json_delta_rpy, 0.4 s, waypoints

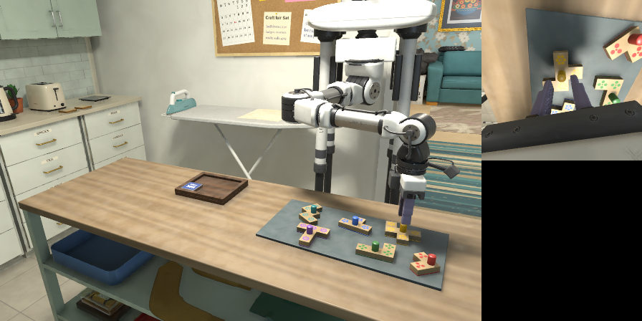R 735 140 69, -1 -1 -100, 99 12 -1, 30. Base. Camera 1597 47 518, -87 -34 -34, -35 94 -5

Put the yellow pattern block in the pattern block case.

{"arm": {"position": {"x": -0.2, "y": 0.9, "z": -30.2}, "rotation": {"roll": -0.1, "pitch": 0.0, "yaw": -0.3}, "grip": 0.00}, "base": {"forward": -0.2, "left": -0.1, "turn_left": 0.0}}
